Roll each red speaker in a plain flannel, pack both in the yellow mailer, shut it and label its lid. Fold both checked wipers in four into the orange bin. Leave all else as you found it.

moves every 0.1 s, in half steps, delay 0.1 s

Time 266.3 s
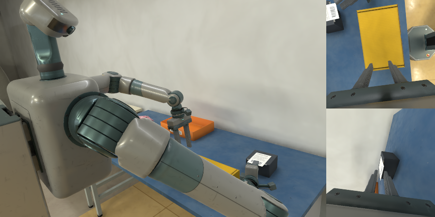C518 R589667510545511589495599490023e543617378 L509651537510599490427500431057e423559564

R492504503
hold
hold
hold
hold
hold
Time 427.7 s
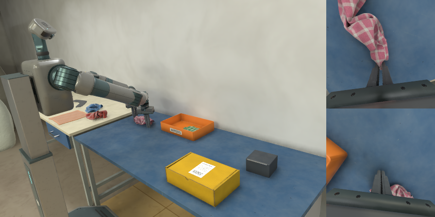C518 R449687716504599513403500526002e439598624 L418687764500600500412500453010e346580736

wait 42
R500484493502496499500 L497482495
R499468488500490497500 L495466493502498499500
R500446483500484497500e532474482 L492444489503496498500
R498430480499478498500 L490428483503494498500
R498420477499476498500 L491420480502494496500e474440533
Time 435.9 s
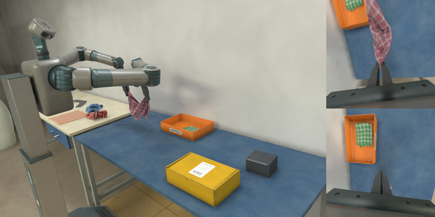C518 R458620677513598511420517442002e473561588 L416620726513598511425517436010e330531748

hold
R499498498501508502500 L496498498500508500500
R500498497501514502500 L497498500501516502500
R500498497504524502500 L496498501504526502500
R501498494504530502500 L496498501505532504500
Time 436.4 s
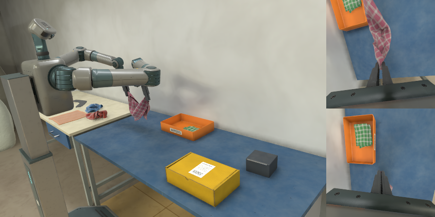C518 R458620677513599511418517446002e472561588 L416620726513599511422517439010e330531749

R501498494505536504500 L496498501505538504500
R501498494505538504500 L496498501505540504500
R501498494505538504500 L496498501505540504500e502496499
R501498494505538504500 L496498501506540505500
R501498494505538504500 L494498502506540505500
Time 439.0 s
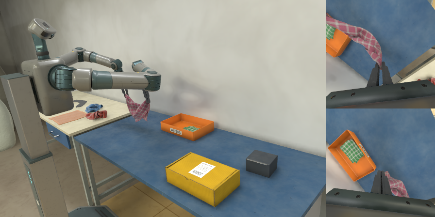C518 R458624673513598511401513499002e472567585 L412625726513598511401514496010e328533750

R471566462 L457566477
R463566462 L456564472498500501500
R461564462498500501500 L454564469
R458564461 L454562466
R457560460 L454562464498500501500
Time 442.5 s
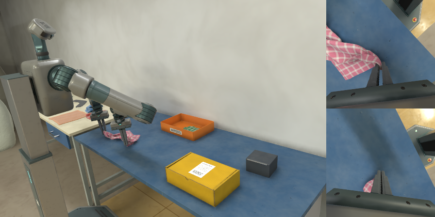C518 R415681633507600505400507498002e461605562 L366681690507600505400507495010e320576749

R499498498500500500518
hold
hold
hold
R499494498
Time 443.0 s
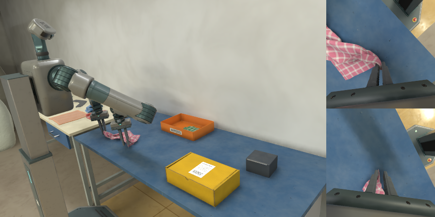C518 R415681633507600505400507498020e461605562 L366681690507600505400507495010e320576749

R498474497
R495448496502500499504
R495428496500498500500
R495424496500492500506
R498438504498480501500
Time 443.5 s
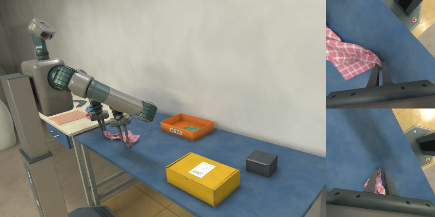C518 R415673632507600506400507498026e462603562 L366681690507600505400507495010e320576750

R502456516497468500500
R505472531497458500500
R509478543496456498503e515464548
R512482555496454498500
R515484566497456500500
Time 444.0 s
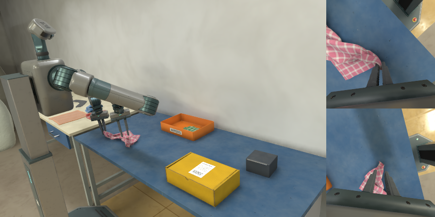C518 R416665637506600505404507475029e466596568 L366681690507600505400507495010e320576750

R515486573497454500500
R515486580497454500500
R515488583497454500500
R513490584497456500503
R511492585497456500500
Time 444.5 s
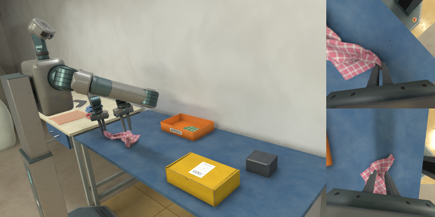C518 R418663653505600504416506445030e466590581 L366681690507600505400507495010e320576749

R510492583499456498500
R507494579499454498500
R502494572499454498500
R496496567499454498500
R491498560497456500500
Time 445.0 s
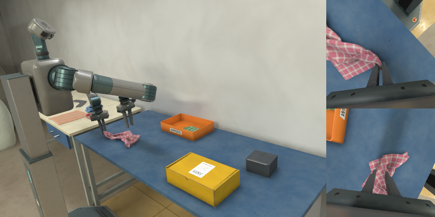C518 R420662669504600504438505422032e464585595 L366681690507600505400507495010e320576749

R487502558497456500500
R486504559498456501500
R483506559498454501500
R483508559498454501500
R480510558500456500500
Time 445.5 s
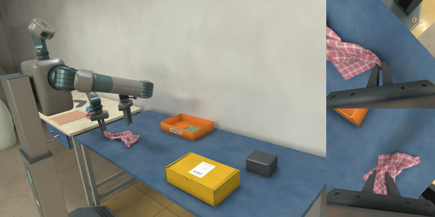C518 R417663681503600502465503406032e460583607 L366681690507600505400507495010e320576749

R479514559500456500500
R478518555498456501500e466496559
R479520554498454501500
R479524549498454501500
R478526545498454501500
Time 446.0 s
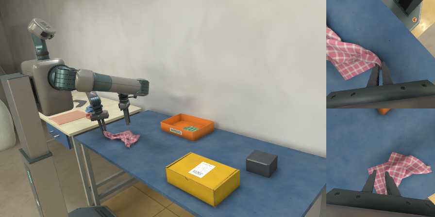C518 R413667693501600501496501400032e453582618 L366681690507600505400507495010e320576749

R478530538498456501500 L500498497
R479532532498456501500
R480540524500460500500
R483546517501462502500
R487550509503470500500
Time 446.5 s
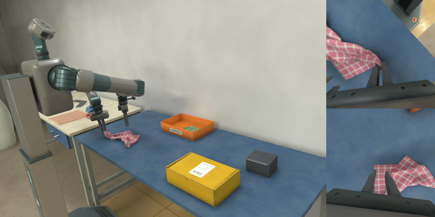C518 R408674700500600500526499403032e446584626 L366681690507600505400507495010e320576749

R491546504502476499500
R494534502502486499500
hold
hold
hold
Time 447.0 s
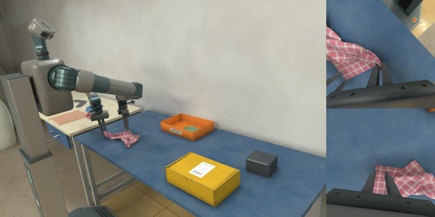C518 R407681702500600500538500408032e442588628 L366681690507600505400507495010e320576749

hold
hold
hold
R500498497
R502498496
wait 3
R500502497
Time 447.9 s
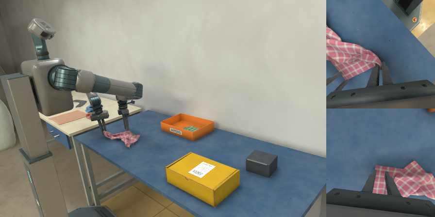C518 R407681702500600500538500408032e442588628 L366681690507600505400507495010e320576749

R500508497
R500516497
R499522496
R502522496
R502518496
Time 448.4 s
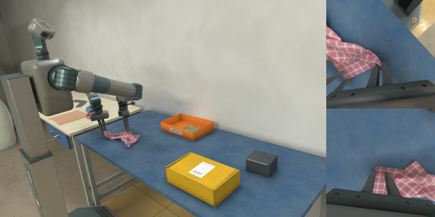C518 R407684701500600500539500408032e441590628 L366681690507600505400507495010e320576749

R500514497
R500512497
R499510498
hold
R500504497
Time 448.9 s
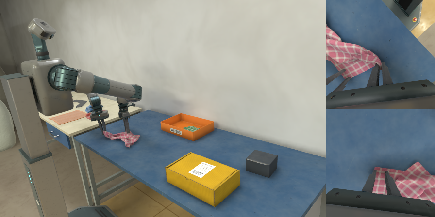C518 R407687701500600500538500408032e440592628 L366681690507600505400507495010e320576749

hold
R500504497500500500492
hold
hold
hold
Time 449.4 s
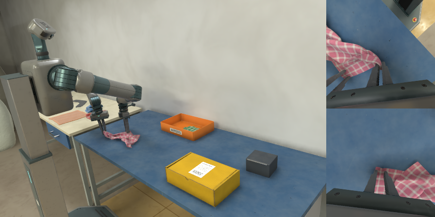C518 R407687701500600500538500408024e440592628 L366681690507600505400507495010e320576749

R500504497500500500494
hold
R500504497500500500493
hold
R499504496500500500495
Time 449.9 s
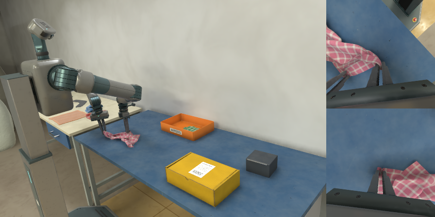C518 R407687702501600500538500408013e440592628 L366681690507600505400507495010e320576749

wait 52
R499500496
R499498496
hold
hold
R500498497501500502495
hold
hold
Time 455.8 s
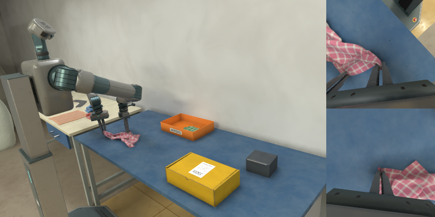C518 R407687701500600500538500408006e440591628 L366681690507600505400507495010e320576749

hold
hold
hold
R513486505499498498500 L516488501498494501500
R530470515e502474513 L532476504498484501500
R551446527500496497500 L559460507497472502500
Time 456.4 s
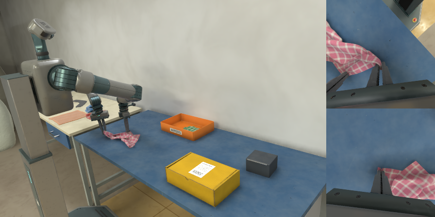C518 R408686702500600500539500408002e441591628 L367681690507600505400507494010e320576749

R565430532503496498500 L572450505497464502500
R571422531503494498500 L580440502495460503500e547464491
R569418522503494498500 L577436494495458503500e547464491
R559418510503494498500 L566434482494460502500e546464489
R547416496 L554432469496466501500e545468488
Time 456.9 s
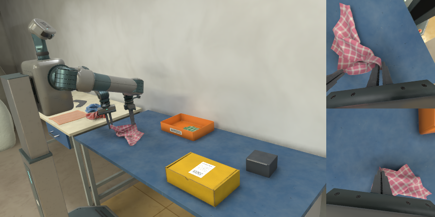C518 R421673708501600501542501409002e444582629 L381670691504600503405504469010e328570749

R538418481502498496500 L543430460497478500500
R528418468 L537426449500488500500
R528418456 L531424444502496499500
R527420444502500499500 L532422438
R529420438 L528422436502500499500
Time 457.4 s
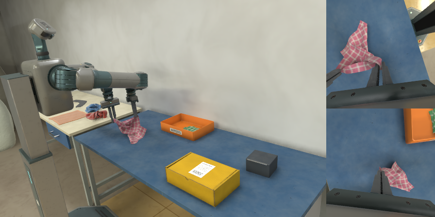C518 R428656704504600503543501410002e452572624 L390656683504600503410505457010e337563746

R529420430e551448437 L528422433
R529418428502500499500 L526420430502500499500
R530420422 L525420428
R531422419 L524420427
R531422419499500498500 L524422427502500499500
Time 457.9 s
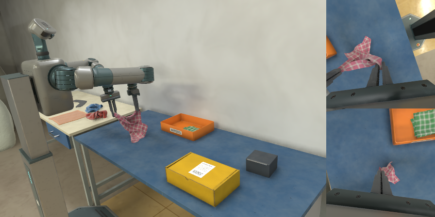C518 R435641690505600505543502410002e463562611 L396640670505600504410506457010e350555739

R529424420 L527424427
R530424425 L528426429
R530428425499500498500 L529428428
R531428426 L529428428500500497500
R531430426502500499500 L529430428e551448444
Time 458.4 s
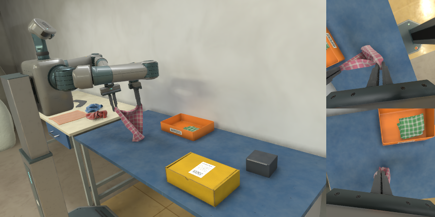C518 R442626675505600505543502410002e471553596 L402626656505600504410507457010e363545730

R531430426 L529432428e550452440
R530432425 L529432428
R532432424 L531434426
R532434424499500498500 L533436425
R533434425e508462418 L533436425
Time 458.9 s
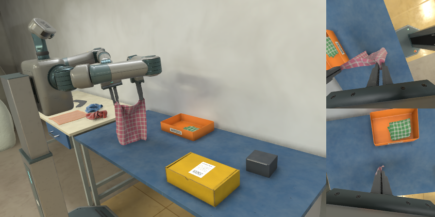C518 R449612660506600506543503410002e475545579 L409612641506600505410507457010e374536718

R529440430 L528442429502500499500
R525446435 L524448437
R519456447 L519458447
R515466460 L515466460
R510478476 L508478477
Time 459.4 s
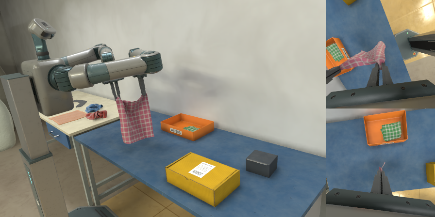C518 R455601647506600506543503410002e477539564 L415602628506600506410508457010e382529705

L502488489499500498500
hold
L497498500
hold
hold
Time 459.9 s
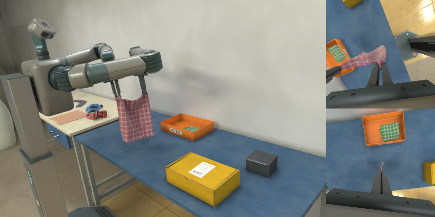C518 R456600645506600505543502410002e477538561 L416600626507600505410509457010e383527702

hold
R496498501502498499500
R494498502 L496500501
L494498502
R494498502500500500500
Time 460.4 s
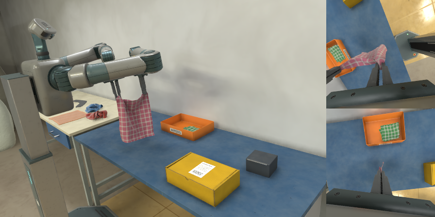C518 R456600645507600506544502410002e477538560 L417600626507600505410508457010e383527702

L496498501
hold
hold
hold
hold
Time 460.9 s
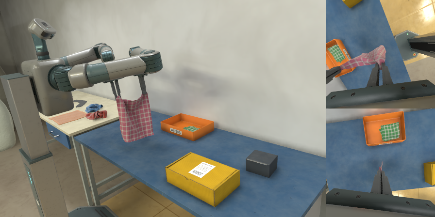C518 R456600645507600506544502410002e477538561 L416600626507600505410508457010e383527702

hold
hold
hold
hold
hold
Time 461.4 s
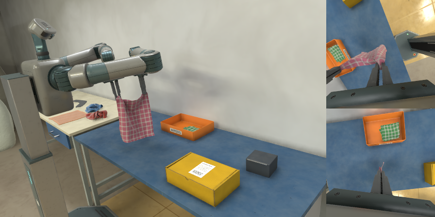C518 R456600645507600506544502410002e477538561 L416600626507600505410508457010e383527702

hold
hold
hold
hold
hold
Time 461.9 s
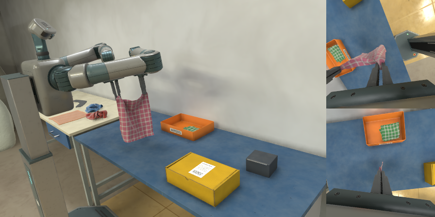C518 R456600645507600506544502410002e477538561 L416600626507600505410508457010e383527702

hold
hold
hold
hold
hold
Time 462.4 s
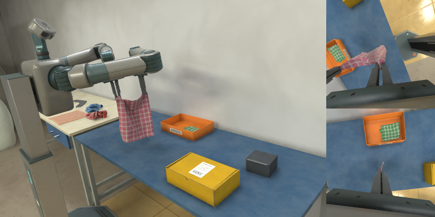C518 R456600645507600506544502410002e477538561 L416600626507600505410508457010e383527702

hold
hold
hold
hold
hold
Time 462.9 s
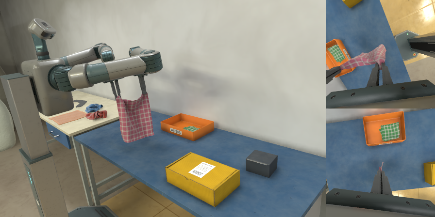C518 R456600645507600506544502410002e477538561 L416600626507600505410509457010e383527702

hold
hold
hold
hold
hold
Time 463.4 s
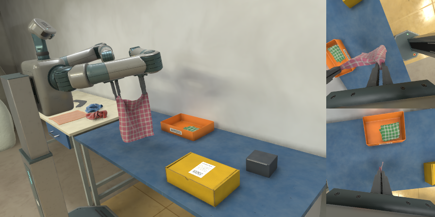C518 R456600645507600506544502410002e477538561 L416600626507600505410508457010e383527702

hold
hold
hold
hold
R496500501 L496500501
R495512506 L493512505
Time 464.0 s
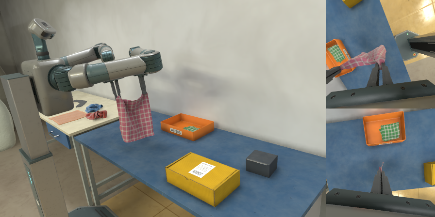C518 R456600645507600506544502410002e477538561 L416600626507600505410509457010e383527702

R492526513 L488526511
R489546523498500501500 L485546520498500501500
R486560529 L481560528
R484568536 L478568535
R482570540 L477570536498500501500
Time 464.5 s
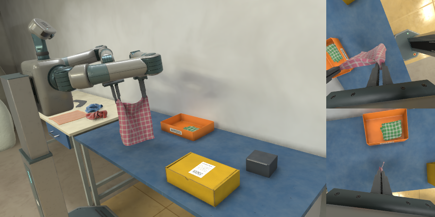C518 R455607648506600505544502410002e477541564 L414608629506600505410508457010e382531705

R480568541500500500500e498532548 L475568540500500503500
R479566542500500503500 L475566540e479540539
R478564545 L474564543
R478564548 L474564546498500501500
R476562549500500500500 L473562549
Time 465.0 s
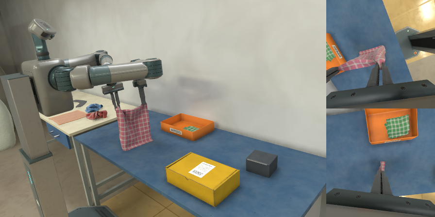C518 R451621657504600504543502410002e476548573 L410621637505600504410507457010e378540712

R474562550 L472562550
R474560553500500500500 L471562552498500501500
R472560554 L471560552
R472558554500500500500 L472560554500500503500
R472558554 L473558556
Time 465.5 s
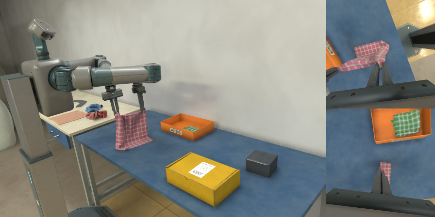C518 R446634667504600504543501410002e474556585 L405634647504600503410505457010e371549721

R471558555498500501500 L472560557
R471558555 L471558555498500501500
R471558555 L471558555
R471558555 L473556556
R472556554501500502500 L472558554
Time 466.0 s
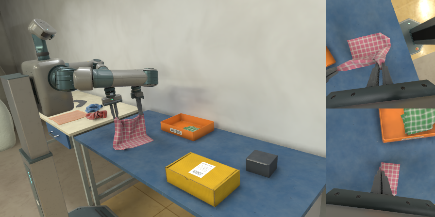C518 R441646678503600502543501410002e469564597 L399646659503600502410504457010e363557730

R472558554 L474558553
R474558553 L472560554500500503500
R474560553500500500500e461534559 L474560553e452528532
R475558555500500500500 L472560554e452526529
R474558553 L472560554498500501500e449526529
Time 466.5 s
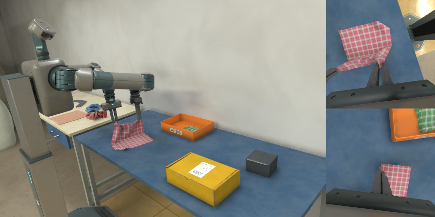C518 R436658689502600502543501410002e462572608 L394659670502600502410502457010e353564737

R472558554498500501500 L472560554
R472558554 L473558556498500501500
R472556554500500503500 L472556554
R473554556 L473554556
R472550557 L472550557498500501500
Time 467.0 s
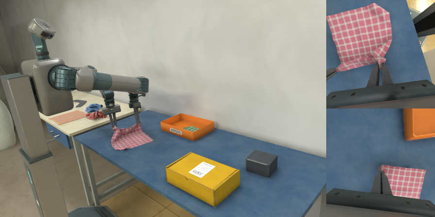C518 R430671700501600500543500410002e453579620 L389671681501600500410501457010e342569742

R471546560500500500500 L470548558
R470544561 L470542561
R469540564 L469540564
R471534560 L470534561
R472528554 L473528556
